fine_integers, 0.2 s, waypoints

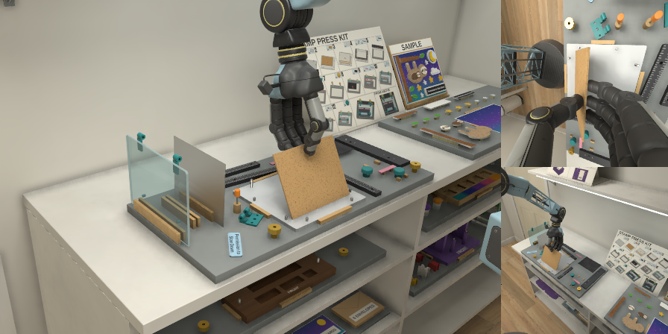R 629 273 999, -27 -8 -96, 92 28 -28, 0, tips 0 -13 175, 30 10 178, 0 10 178, -30 10 178. Base. Camera -283 802 1439, 83 -37 -43, -39 -92 3
62873,27255,99866,-17516,-23705,3397,0,0,-1300,17523,3034,962,17795,0,970,17791,-3034,976,17817,0,0,0

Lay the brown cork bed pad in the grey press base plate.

66461,28391,96996,-16213,-21903,6419,80,0,-588,17211,3034,432,17571,0,556,17674,-3034,520,17674,-90,0,-1
